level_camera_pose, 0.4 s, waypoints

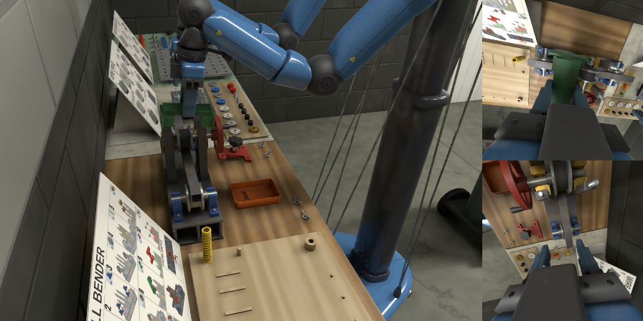R -155 447 1079, -10 99 -4, -96 -11 -24, 53. L -124 418 849, -14 99 1, -24 -4 97, 40. Base. Camera 758, 1 56 83, 100 -1 0
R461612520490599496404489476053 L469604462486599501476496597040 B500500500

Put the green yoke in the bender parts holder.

R462612490500600500403500476053 L491616438488599498476499597030
